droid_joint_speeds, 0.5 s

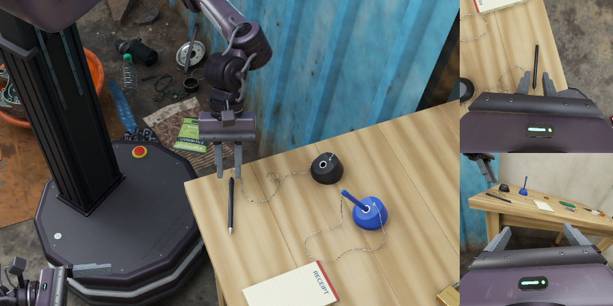R joints -10 61 -38 68 27 59 -139, 444 -396 38, 74 67 -7, 65 -68 34, 110. L joints 22 5 -31 90 -66 -60 -134, 492 -63 72, 28 -41 -87, -83 -56 0, 25. Torso joints 775. Camera 1032 -713 1223, -39 47 -79, 81 58 -5

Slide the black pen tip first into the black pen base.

[0.00, 0.00, 0.00, 0.00, 0.00, 0.00, 0.00, 0.00, 0.03, 0.06, -0.19, -0.17, 0.36, 0.15, -0.22, 0.77, 0.000]
